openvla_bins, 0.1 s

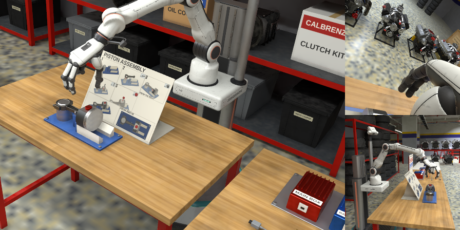R -358 -117 1687, -10 86 50, -82 21 -53, 89, tips 22 11 176, 34 121 178, 9 121 178, -14 57 94, -30 55 85. Camera 1009, 9 -86 -50

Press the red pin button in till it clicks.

136 117 129 128 128 128 169 128 128 128 128 128 128 128 128 128 128 128 128 128 128 128
